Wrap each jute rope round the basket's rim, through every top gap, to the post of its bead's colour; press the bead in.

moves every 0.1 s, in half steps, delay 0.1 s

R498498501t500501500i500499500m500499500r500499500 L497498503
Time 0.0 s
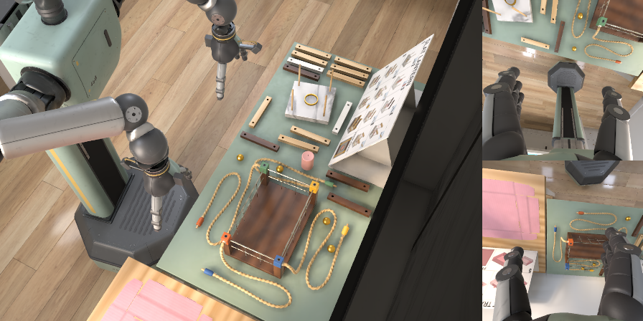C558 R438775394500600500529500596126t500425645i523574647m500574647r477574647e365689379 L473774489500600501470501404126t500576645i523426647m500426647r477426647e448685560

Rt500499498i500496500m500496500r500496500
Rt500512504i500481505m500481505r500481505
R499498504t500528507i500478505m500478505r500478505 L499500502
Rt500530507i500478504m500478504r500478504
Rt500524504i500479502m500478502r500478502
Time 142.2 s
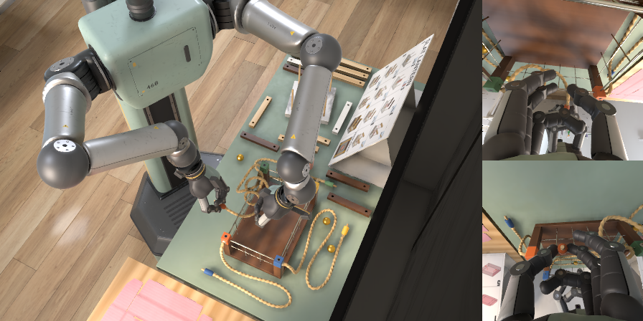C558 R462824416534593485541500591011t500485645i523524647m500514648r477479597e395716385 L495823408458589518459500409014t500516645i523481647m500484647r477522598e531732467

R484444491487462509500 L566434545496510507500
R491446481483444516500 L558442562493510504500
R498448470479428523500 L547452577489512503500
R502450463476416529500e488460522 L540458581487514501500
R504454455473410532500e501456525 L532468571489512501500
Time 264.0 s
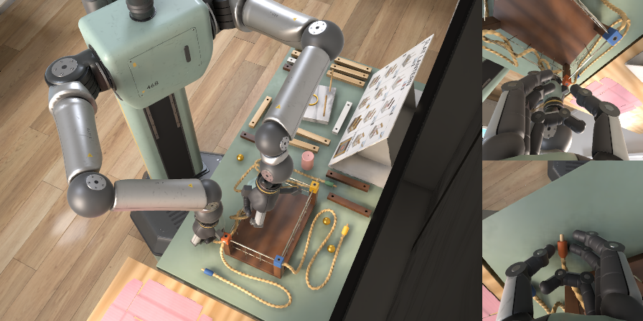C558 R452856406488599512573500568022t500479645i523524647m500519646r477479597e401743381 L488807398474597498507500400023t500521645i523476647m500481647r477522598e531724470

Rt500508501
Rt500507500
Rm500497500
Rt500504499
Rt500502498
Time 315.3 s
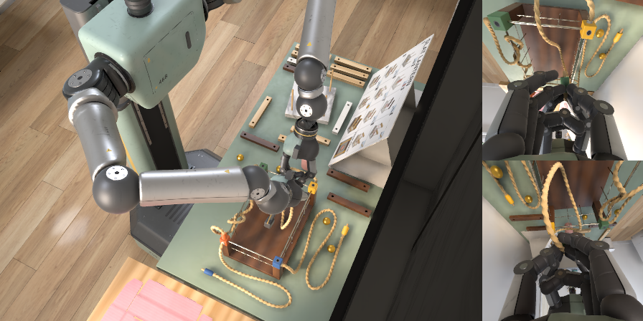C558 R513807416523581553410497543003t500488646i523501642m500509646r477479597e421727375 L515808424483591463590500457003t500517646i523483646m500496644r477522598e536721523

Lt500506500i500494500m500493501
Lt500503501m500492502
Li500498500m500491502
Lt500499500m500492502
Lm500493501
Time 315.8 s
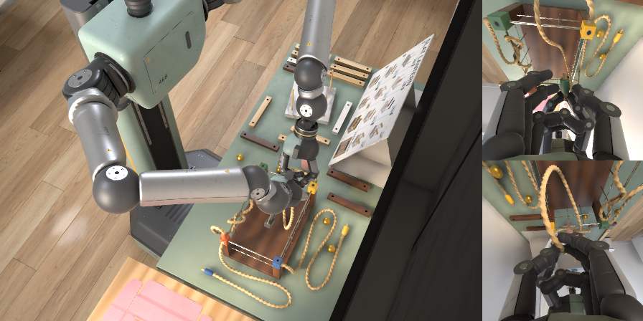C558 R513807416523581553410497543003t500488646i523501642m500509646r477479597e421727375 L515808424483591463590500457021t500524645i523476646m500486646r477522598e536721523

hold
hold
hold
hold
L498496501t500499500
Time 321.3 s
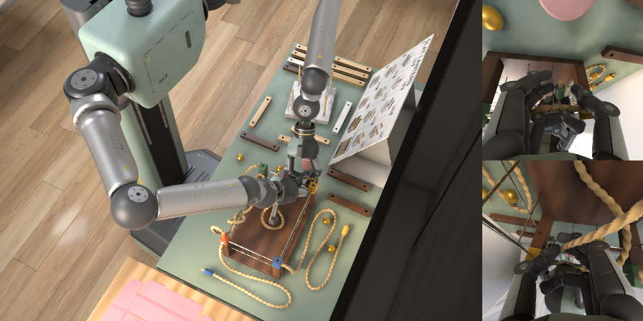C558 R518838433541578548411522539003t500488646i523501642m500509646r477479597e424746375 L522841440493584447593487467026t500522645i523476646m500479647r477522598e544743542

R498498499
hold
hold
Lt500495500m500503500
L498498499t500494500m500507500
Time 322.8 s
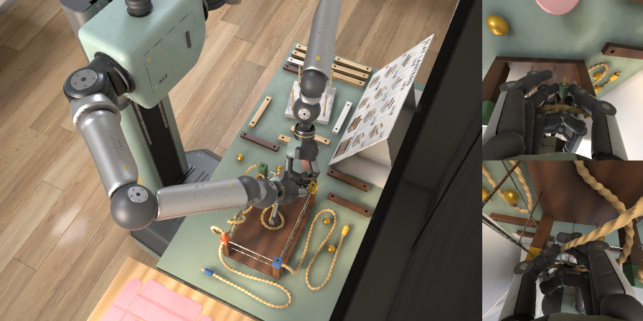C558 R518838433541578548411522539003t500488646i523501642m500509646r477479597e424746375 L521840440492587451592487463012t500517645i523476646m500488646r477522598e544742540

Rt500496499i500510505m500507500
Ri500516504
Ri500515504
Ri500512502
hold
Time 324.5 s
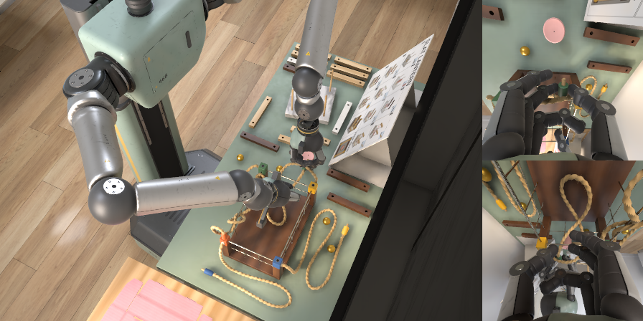C558 R506820419528584546409508541015t500484645i523520647m500516646r477479597e415732372 L526825448502600496591497459011t500516645i523476646m500487647r477522598e535721518

R437446435496498515500 L487428496547466511500e424452390
R428454424497496512500 L475430487533448522500e432460417
R419460416495492509500e443466497 L468430479523434531500e450474447
R413466408494490507500e440470498 L464434473512424539500e482492481
R416468406495490505500e441488496 L460436470507418541500e515510512
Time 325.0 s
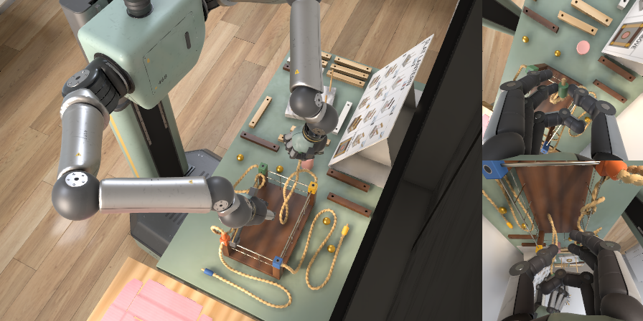C558 R488810400518588544407501537015t500484645i523520647m500516646r477479597e402724371 L520808445478596520598522503011t500516645i523476646m500487647r477522598e522712502

R421472412495490503500e449496496 L456438471507414543500e541526540
R428476422495490503500 L446442469507414543500e561548565
R444482439495492503500 L439448465505414543500e571580580
R460486458498494501500 L433450459505412543500e571608590
R479492478 L424454452505412543500e559628587
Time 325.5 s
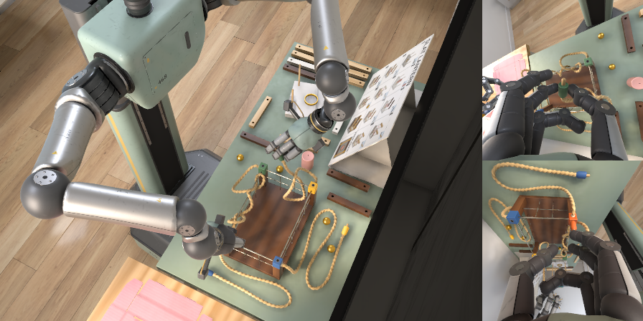C558 R469803379514590542405500530015t500484645i523520647m500516646r477479597e388721371 L505792434438578490552550570011t500516645i523476646m500487647r477522598e533721515

R493496494 L417456448505412543500e538630575
L412458445505412543500
L411454446503418540500
L426446459501446527500
R498498501 L441438471499476512500
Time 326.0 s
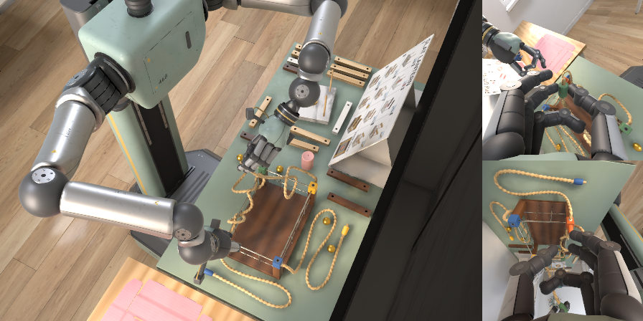C558 R468803377513590542404500530015t500484645i523520647m500516646r477479597e387720371 L483780419439556445471549582011t500516645i523476646m500487647r477522598e543752531

L448438479497492503500
L451438482
L453440483
L456442486
L471462492
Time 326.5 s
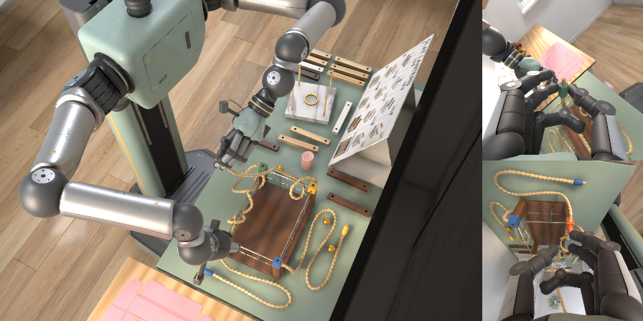C558 R467803377513590542404500530015t500484645i523520647m500516646r477479597e387720371 L470764412441554440464549580011t500516645i523476646m500487647r477522598e540748522

hold
R501498504
hold
hold
hold
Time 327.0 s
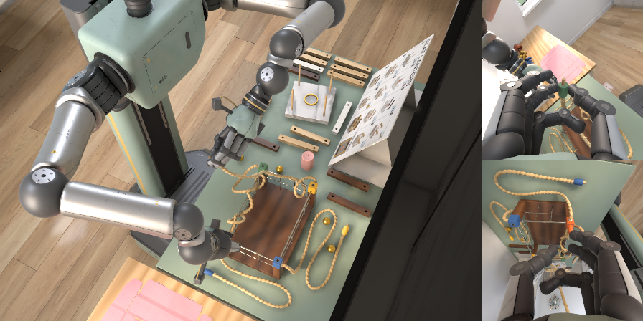C558 R468803377513590542404500529015t500484645i523520647m500516646r477479597e387720371 L467761411441554440464549579011t500516645i523476646m500487647r477522598e539745519

R497498503 L496498505
L498498506
R498496506
hold
hold
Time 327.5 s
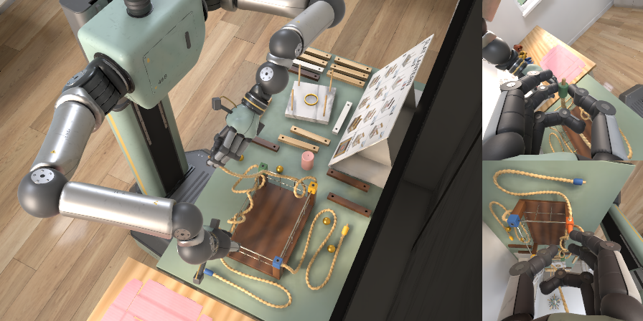C558 R467803377513590542404500529015t500484645i523520647m500516646r477479597e387720371 L467761411441554440464549579011t500516645i523476646m500487647r477522598e539745520

R499498502 L499500504
hold
hold
L490486499
L480474497
L477468494
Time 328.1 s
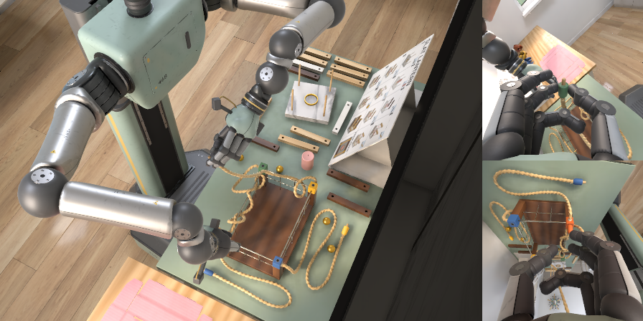C558 R467803377513590542404500530015t500484645i523520647m500516646r477479597e387720371 L466759411441554440464549579011t500516645i523476646m500487647r477522598e539744518

L477468494
L479468494
L481472495
L488482499
hold
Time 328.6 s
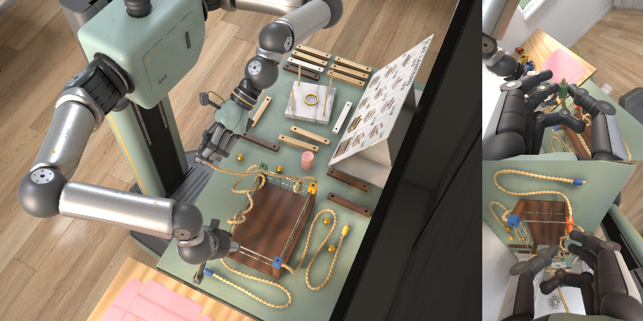C558 R467803377513590542404500530015t500484645i523520647m500516646r477479597e387720371 L461752409441554440464549579011t500516645i523476646m500487647r477522598e537740514

L499498504
hold
hold
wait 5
L515512512491526479500
R499498504 L532526521480552459500
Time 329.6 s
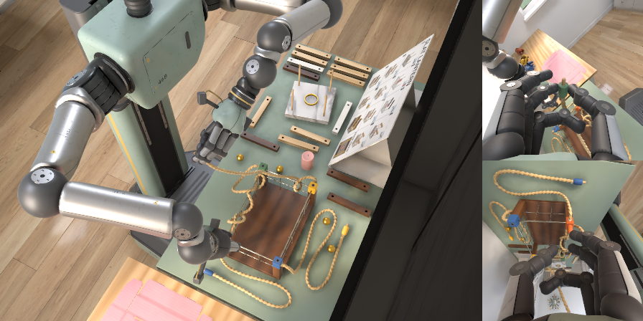C558 R467803377513590542404500530015t500484645i523520647m500516646r477479597e387720371 L460752408441554440464549579011t500516645i523476646m500487647r477522598e536739513

R499500504 L539530523476562452500e494444507
L537530523478564450500e488434499
R498498506 L534536520476562450500
L528548512478562452500
R499498504 L525564501478560452500
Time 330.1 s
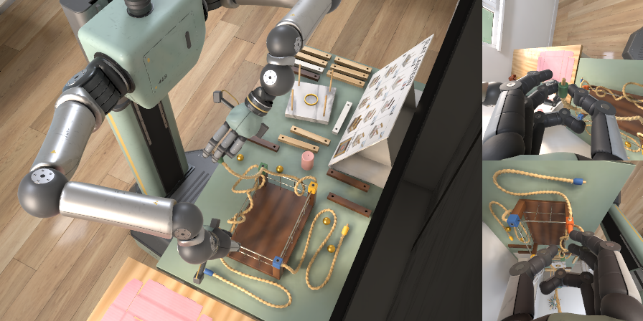C558 R467803378513590542404500530015t500484645i523520647m500516646r477479597e386720371 L470761414440570461532566568011t500516645i523476646m500487647r477522598e534726514

L520580489478560452500
R501500504 L515602477478558452500
R502498509 L510612470479554455500
R504496524 L516606480480550459500e467496454
R509492542 L526588495481546462500e478494473
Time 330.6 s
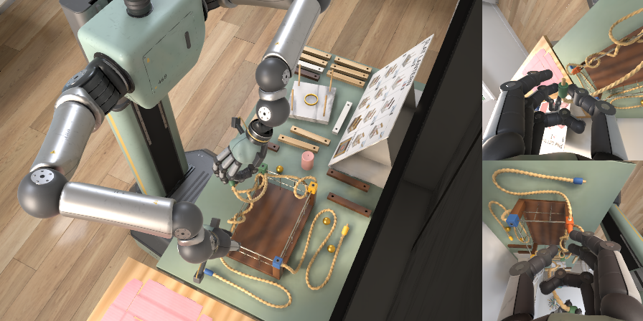C558 R467803378513590542404500530015t500484645i523520647m500516646r477479597e386720371 L475785409456586474584549523011t500516645i523476646m500487647r477522598e526719502

R515488564 L538562514484540469500e493492496
R521488581 L547546532487534472500
R526486594 L556530544488530476500
R528484601 L561520550489528478500
R529484607500500500500 L562518552489528478500
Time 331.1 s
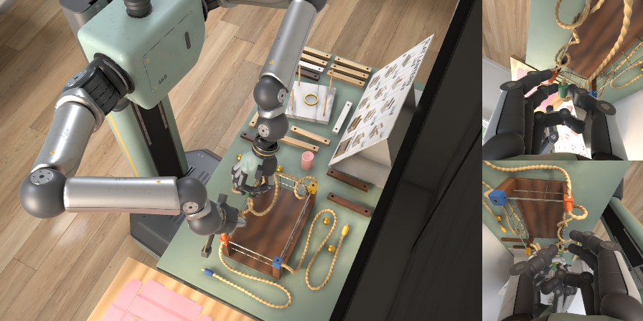C558 R473800398513590542404500529015t500484645i523520647m500516646r477479597e389720371 L488803414474593475596522482011t500516645i523476646m500487647r477522598e526716506

R529486607e542488505 L562518554489526478500
R529486605e547484509 L562516554489526478500
R525486596 L557514549491524479500
R514490562 L535510532495514486500
L511502511
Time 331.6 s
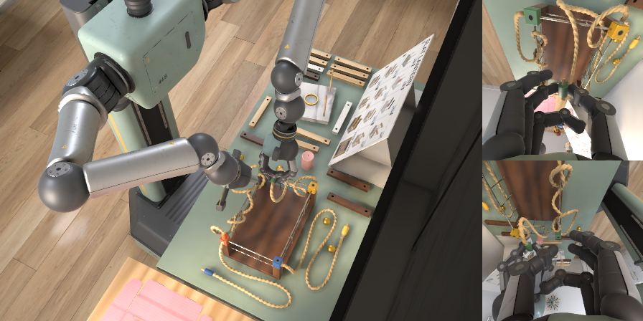C558 R480797423513590541404500530015t500484645i523520647m500516646r477479597e398717372 L504808427485595471591502459011t500516645i523476646m500487647r477522598e531714517

hold
L496498499500500500500
hold
R501498504
L501498504
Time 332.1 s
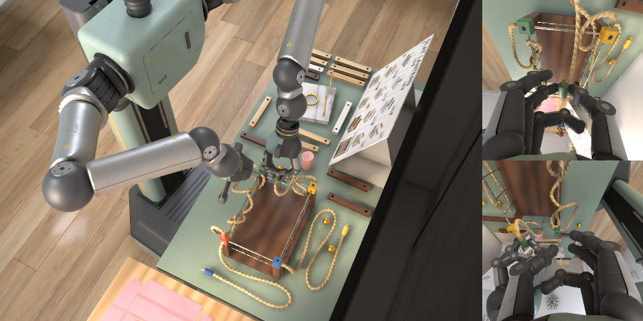C558 R481797425513590542404500530015t500484645i523520647m500516646r477479597e399717373 L505808428487595471590500457011t500516645i523476646m500487647r477522598e532713518

hold
L501498502
hold
hold
hold
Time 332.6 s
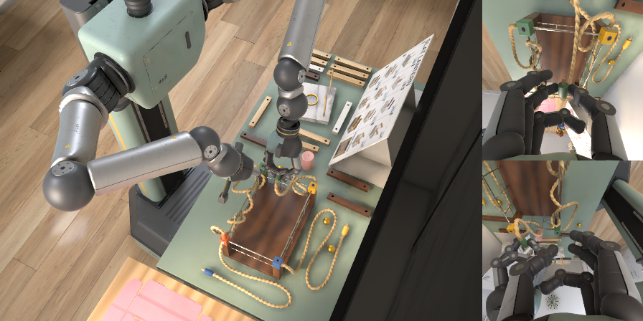C558 R481797425513590542404500529015t500484645i523520647m500516646r477479597e400717373 L506808428486595471591500458011t500516645i523476646m500487647r477522598e532713518

Ri500514500
Ri500521503
Ri500521502
Ri500521500
Ri500517498
Ri500516497
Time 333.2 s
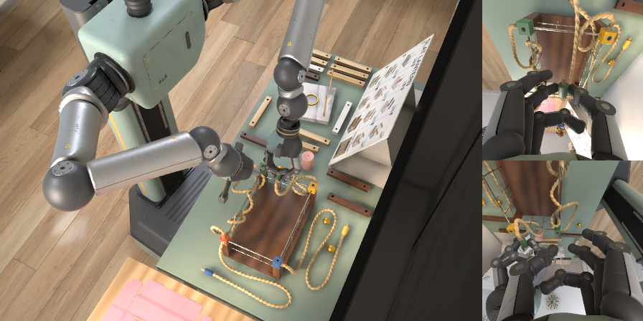C558 R481797425513590542404500529015t500484645i523542649m500516646r477479597e399717373 L506808428486595471591500458011t500516645i523476646m500487647r477522598e532713518

Ri500510498
hold
hold
R537512471504514499500
R574526443509526498500
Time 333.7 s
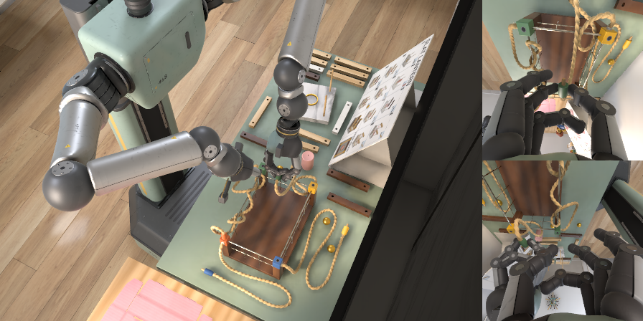C558 R481797425513590542404500530015t500484645i523557646m500516646r477479597e399717373 L506808428486595471591500458011t500516645i523476646m500487647r477522598e532713518

R583536448509526498500
R574536473507520498500e547522503
R555530503502512499500
R532524526 L496496505
R514512525
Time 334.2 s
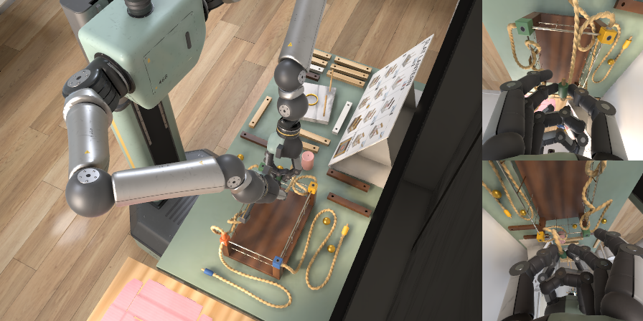C558 R500806416521587545412498547015t500484645i523557646m500516646r477479597e410723373 L506808428486595471591500458011t500516645i523476646m500487647r477522598e532713518

R503504511
hold
hold
Rt500506500m500492500
Rm500488497
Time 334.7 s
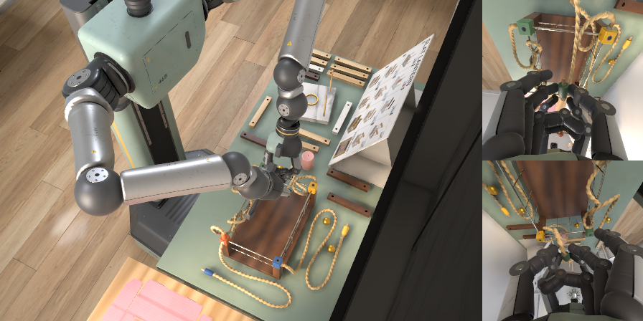C558 R502808419522587544412498547015t500484645i523557646m500516646r477479597e412724373 L506808428486595471591500458011t500516645i523476646m500487647r477522598e532713518

Rt500506500m500489497
Rm500493498
hold
hold
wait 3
Lt500510500m500495499
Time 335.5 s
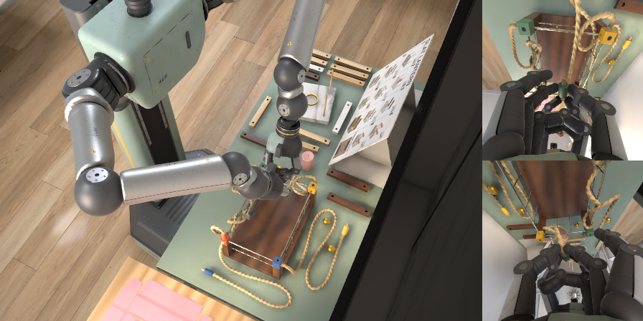C558 R502807419522587544412498547003t500488645i523557646m500508646r477479597e412724373 L506808428486595471591500458011t500516645i523476646m500487647r477522598e532713518

Lt500509499
Lt500508498
Lt500506499m500493500
Lt500501501m500495501
Lt500499501
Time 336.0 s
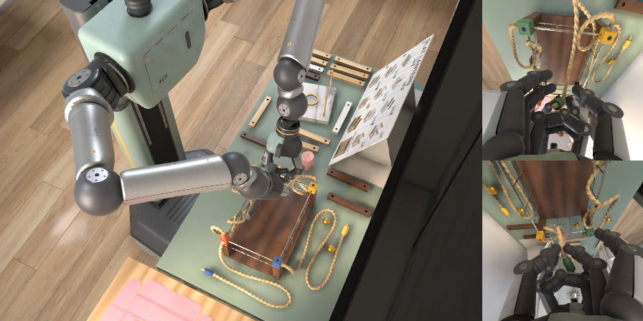C558 R502807419522587544412499547003t500488645i523557646m500508646r477479597e412724373 L506808428486595471591500458026t500525643i523476646m500481646r477522598e532713518

hold
hold
hold
hold
hold
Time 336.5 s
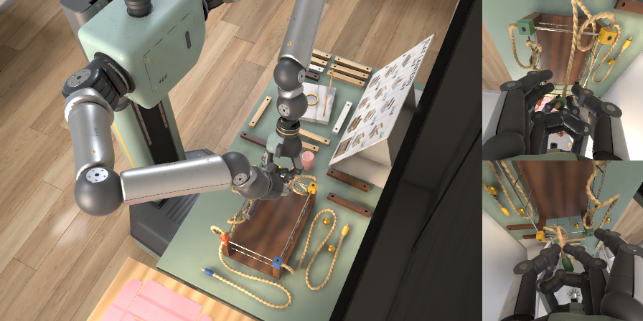C558 R502807419522587544412498547003t500488645i523557646m500508646r477479597e412724373 L506808428486595471591500458027t500524644i523476646m500479647r477522598e532713518

hold
hold
hold
hold
hold
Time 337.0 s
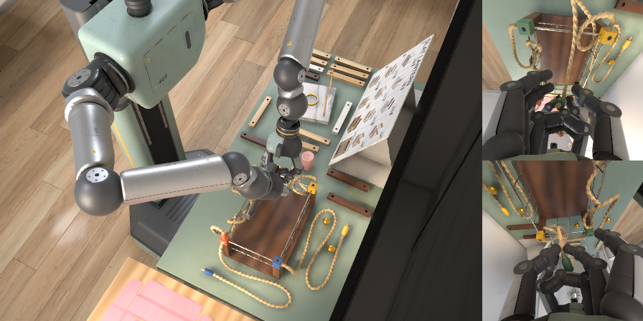C558 R502807419522587544412498547003t500488645i523557646m500508646r477479597e412724373 L506808428486595471591500458027t500524644i523476646m500479647r477522598e532713518

hold
R495504496500502500500 L511486528
R492516492 L524480554498500501500e515488558
R494540498501502498500 L535508576495502503500
R498564508499502498500 L541548586493502504500
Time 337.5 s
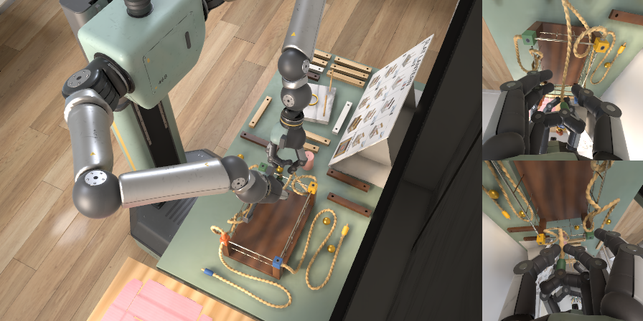C558 R501810417523587544412499548002t500488646i523557646m500508646r477479597e412725373 L509806435486594469591500457027t500524644i523476646m500479647r477522598e533712525

R499576510498502499500 L544570589493500504500
R499574510500504500500 L536570580493500504500
R500566515501504498500 L503570557e517542544
R502556517499502498500 L470568527498500499500e510536501
R500552516499502498500 L455570514e509538482
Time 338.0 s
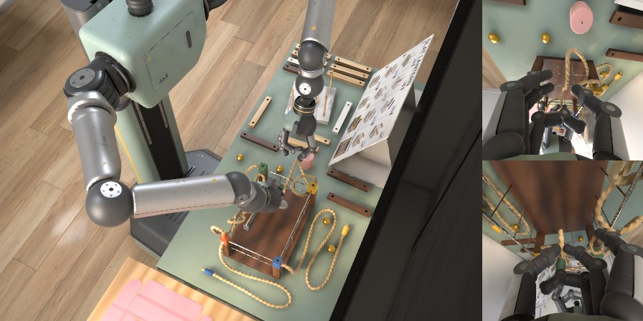C558 R501831421525587543413500550002t500488646i523557646m500508646r477479597e415737372 L514826454483592464590500457027t500524644i523476646m500479647r477522598e542725545

R502548515 L457566513e508540479
R501530511500502500500 L473540509
R498510506i500504500
Ri500505500
hold
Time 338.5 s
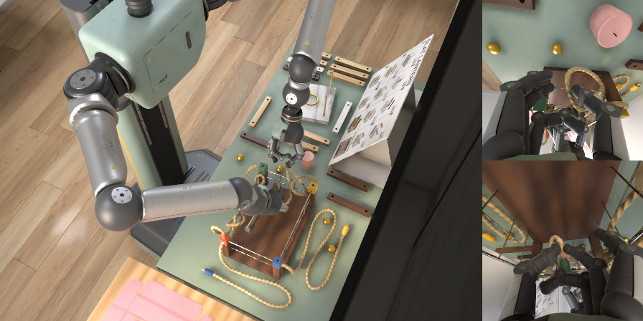C558 R502838423525587543414500551002t500488646i523557647m500508646r477479597e418741372 L509836456483592464590500457027t500524644i523476646m500479647r477522598e543730543

hold
Ri500504498
L500500500
hold
L498498499
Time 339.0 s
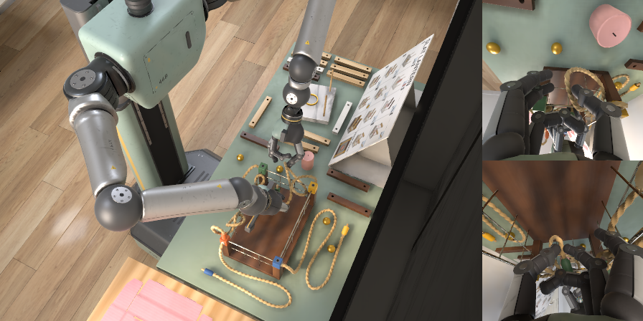C558 R502838423526587543414500551002t500488646i523557646m500508646r477479597e418741372 L509836456483592464590500457027t500524644i523476646m500479647r477522598e543730543

Ri500505498
Ri500506498
hold
Ri500506499
R497498503i500505500
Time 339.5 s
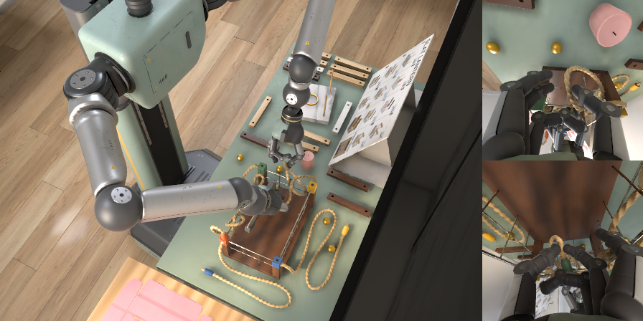C558 R502838423526587543414500551002t500488646i523559646m500508646r477479597e418741372 L509836456483592464590500457027t500524644i523476646m500479647r477522598e543730542

Ri500503501
Ri500500502
Ri500496503
Ri500496501
L499490504
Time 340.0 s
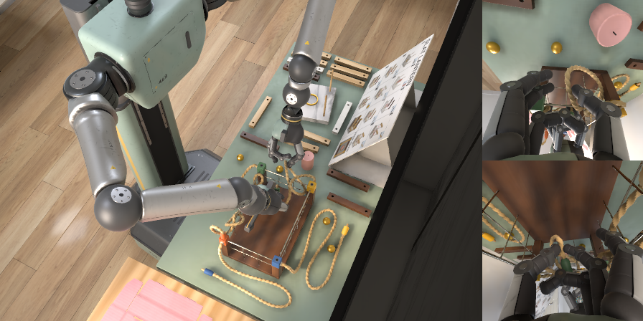C558 R502838423525587543414500551002t500488646i523559648m500508646r477479597e418741372 L509836456483592464590500457027t500524644i523476646m500479647r477522598e543730542

Ri500499498 L502466509
L492452512497500495500
Ri500501499 L466466518494500486500
L447494519490500476500
L447520512487500472500e498504456
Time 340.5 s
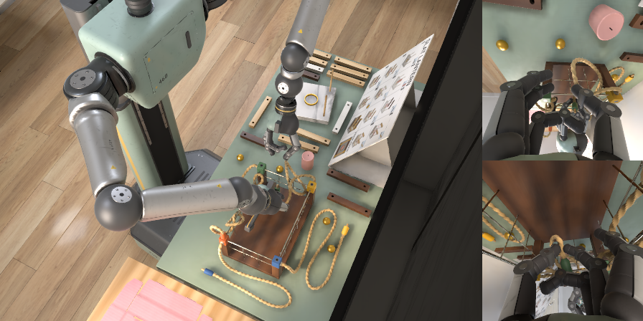C558 R502838423525587543414500551002t500488646i523557647m500508646r477479597e418741372 L505828459490592461590492457027t500524644i523476646m500479647r477522598e542726545

L455538504486500469500e498520433
L468548495487500472500e497538427
Re504494501 L477546492489500478500e496544432
L489526495493500488500
hold
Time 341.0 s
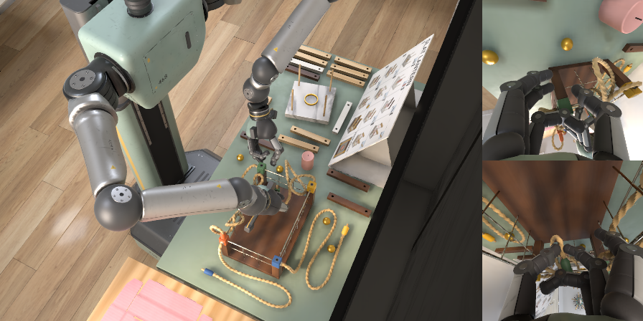C558 R502838423525587543414500551002t500488646i523557647m500508646r477479597e418741372 L496839458511587451585467459027t500524644i523476646m500479647r477522598e541732530

hold
hold
hold
hold
hold
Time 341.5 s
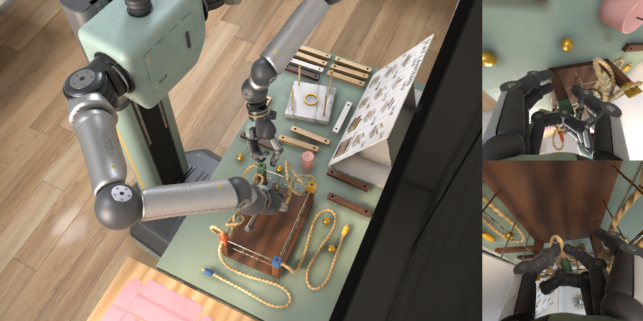C558 R502838423526587543414500551002t500488646i523557647m500508646r477479597e418740372 L496839458511586451585466460027t500524644i523476646m500479647r477522598e541733529

hold
L511514491494500486500e503534490
L524526480488498474500e502562484
L535520477491498481500
L542508476
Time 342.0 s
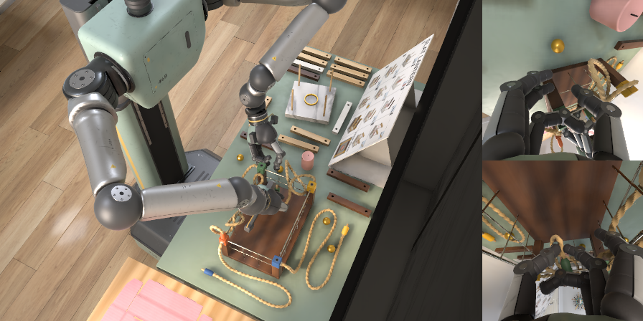C558 R502838423526587543414500551002t500488646i523557647m500508646r477479597e418740372 L500842455521582447581455462027t500524644i523476646m500479647r477522598e541739527

L544500477499500498500
L544498477
L544498475
L540498476e502494509
L523498485
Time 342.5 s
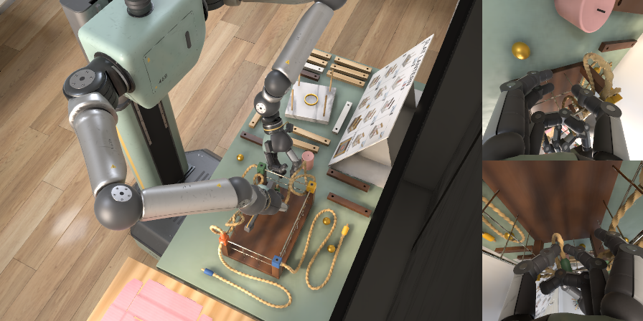C558 R502838423526587543414500551002t500488646i523557647m500508646r477479597e418740372 L512843448522581446580453463027t500524644i523476646m500479647r477522598e543741531

L507498496
hold
hold
hold
hold
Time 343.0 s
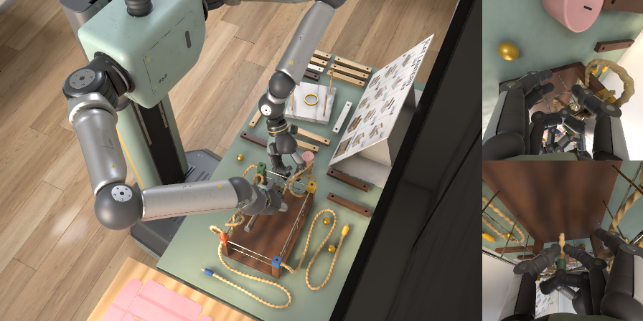C558 R502838423526587543414500551002t500488646i523557647m500508646r477479597e418740372 L515843446522581446580453463027t500524644i523476646m500479647r477522598e543740532

hold
L497498503
hold
hold
hold
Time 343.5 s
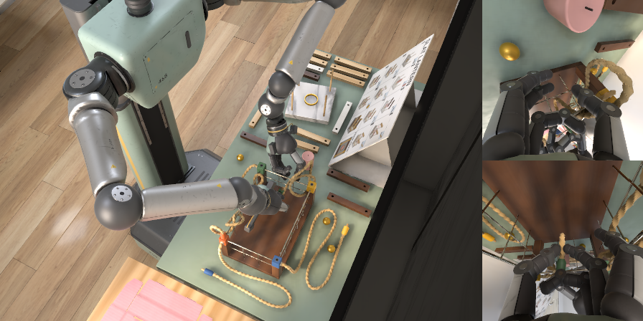C558 R502838423526587543414500551002t500488646i523557647m500508646r477479597e418740372 L514843447522581446580453463027t500524644i523476646m500479647r477522598e543740532

hold
Ri500482500
Ri500479500
Ri500479500
Ri500485499
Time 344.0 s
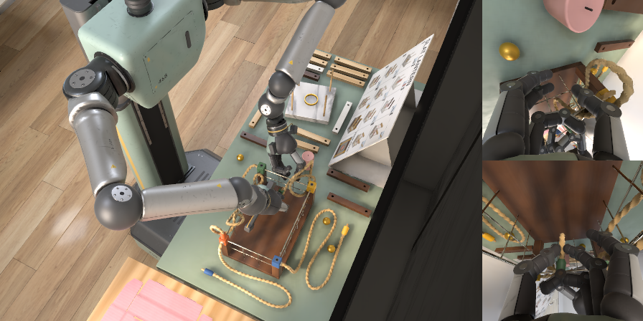C558 R502838423526587543414500551002t500488646i523539647m500508646r477479597e418740372 L514843447522581446580453463027t500524644i523476646m500479647r477522598e543740532

Ri500491500
hold
hold
hold
hold
R493516509505484512500
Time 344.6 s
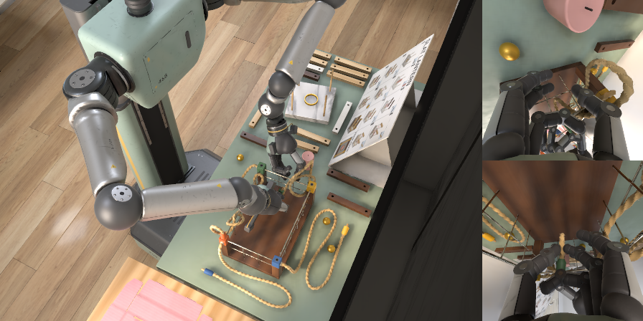C558 R502838423526587543414500551002t500488646i523530647m500508646r477479597e418740372 L514843447522581446580453463027t500524644i523476646m500479647r477522598e543740532

R489532518510470524500
R497534524512478524500
R504528524509492519500 L499500502
R502516517
L496498501
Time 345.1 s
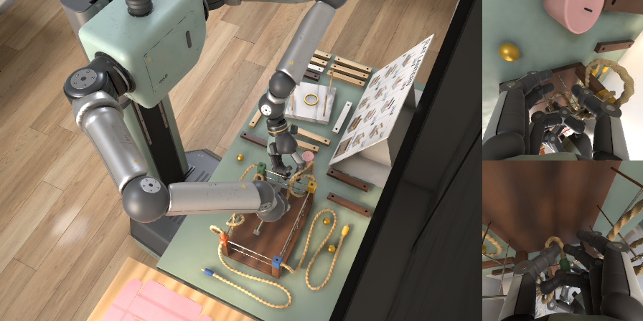C558 R501845428504585552409481537002t500488646i523530647m500508646r477479597e431743378 L515843447522581446580453463027t500524644i523476646m500479647r477522598e543740532

R498498501500500500500
hold
hold
hold
hold
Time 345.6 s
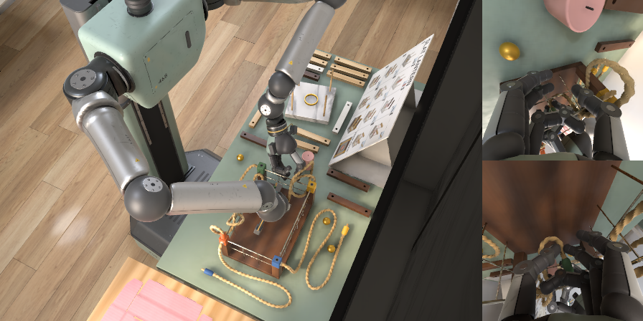C558 R501846428504585552409481537002t500488646i523530647m500508646r477479597e432744378 L514843447522581446580453463027t500524644i523476646m500479647r477522598e543741532

hold
hold
hold
R500498500500502500500
R510500494500512500500
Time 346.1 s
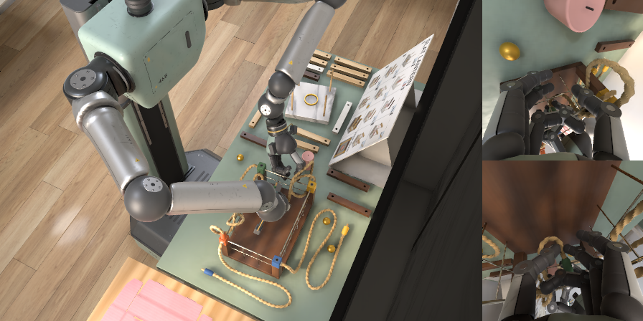C558 R501846428504585552409481538002t500488646i523530647m500508646r477479597e432744378 L514843447522581446580453463027t500524644i523476646m500479647r477522598e543741532

R520500489500520500500
R521500498501518498500
R518500509499510498500
R514500518
R513498520499500498500
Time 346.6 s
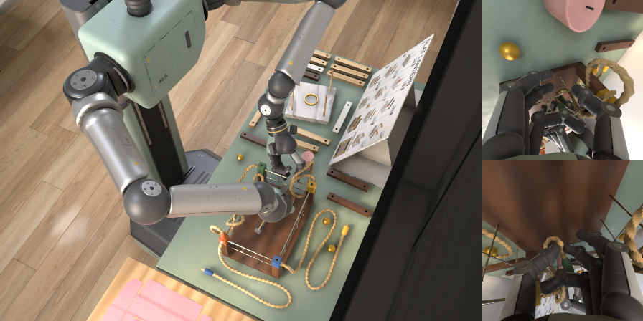C558 R506846428511585551414482548002t500488646i523530647m500508646r477479597e432746378 L514843447522581446580453463027t500524644i523476646m500479647r477522598e543741532

R508498515
hold
hold
hold
hold
